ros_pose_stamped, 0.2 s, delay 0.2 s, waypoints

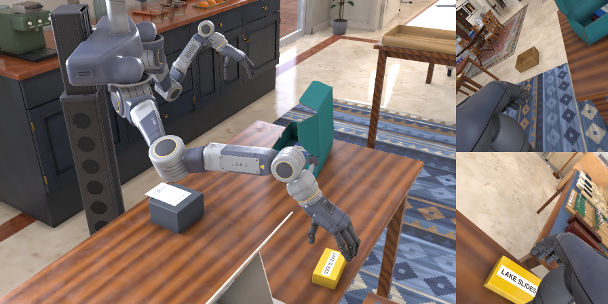R 587 -633 840, 0 0 -100, 86 -51 0, 84, tips 15 -2 124, 21 96 125, 4 96 125, -12 97 122, -28 97 106. L 420 381 921, 10 -3 -99, -96 26 -10, 93, tips 15 7 124, 22 -101 125, 4 -101 125, -12 -100 122, -28 -100 105. Base. Camera 319 -1532 1596, 2 88 -48, 100 -4 -3
right_pose: {position: {x: 0.5865, y: -0.6332, z: 0.8402}, orientation: {x: 0.868, y: 0.497, z: 0.000, w: 0.000}}
right_gripper: {position: 0.0837}
right_thumb: {thumb_x: 0.0154, thumb_y: -0.0023, thumb_z: 0.1242}
right_index: {index_x: 0.0210, index_y: 0.0965, index_z: 0.1254}
right_middle: {middle_x: 0.0043, middle_y: 0.0965, middle_z: 0.1253}
right_ring: {ring_x: -0.0122, ring_y: 0.0971, ring_z: 0.1219}
right_little: {little_x: -0.0281, little_y: 0.0971, little_z: 0.1061}
left_pose: {position: {x: 0.4198, y: 0.3813, z: 0.9210}, orientation: {x: -0.607, y: 0.793, z: -0.041, w: 0.032}}
left_gripper: {position: 0.0928}
left_thumb: {thumb_x: 0.0150, thumb_y: 0.0071, thumb_z: 0.1241}
left_index: {index_x: 0.0215, index_y: -0.1007, index_z: 0.1252}
left_middle: {middle_x: 0.0039, middle_y: -0.1008, middle_z: 0.1247}
left_ring: {ring_x: -0.0120, ring_y: -0.1005, ring_z: 0.1219}
left_little: {little_x: -0.0282, little_y: -0.1000, little_z: 0.1047}
base: {forward: 0.0000, left: 0.0000, turn_left: 0.000}

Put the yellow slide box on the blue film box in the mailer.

right_pose: {position: {x: 0.5947, y: -0.6352, z: 0.7991}, orientation: {x: 0.865, y: 0.502, z: 0.002, w: -0.001}}
right_gripper: {position: 0.0835}
right_thumb: {thumb_x: 0.0154, thumb_y: -0.0015, thumb_z: 0.1247}
right_index: {index_x: 0.0214, index_y: 0.0964, index_z: 0.1253}
right_middle: {middle_x: 0.0043, middle_y: 0.0963, middle_z: 0.1253}
right_ring: {ring_x: -0.0122, ring_y: 0.0983, ring_z: 0.1220}
right_little: {little_x: -0.0282, little_y: 0.0979, little_z: 0.1060}
left_pose: {position: {x: 0.4201, y: 0.3811, z: 0.9212}, orientation: {x: -0.607, y: 0.793, z: -0.041, w: 0.033}}
left_gripper: {position: 0.0937}
left_index: {index_x: 0.0215, index_y: -0.1006, index_z: 0.1252}
left_middle: {middle_x: 0.0040, middle_y: -0.1010, middle_z: 0.1247}
left_ring: {ring_x: -0.0120, ring_y: -0.1006, ring_z: 0.1218}
left_little: {little_x: -0.0282, little_y: -0.1002, little_z: 0.1049}
base: {forward: 0.0001, left: -0.0002, turn_left: 0.000}
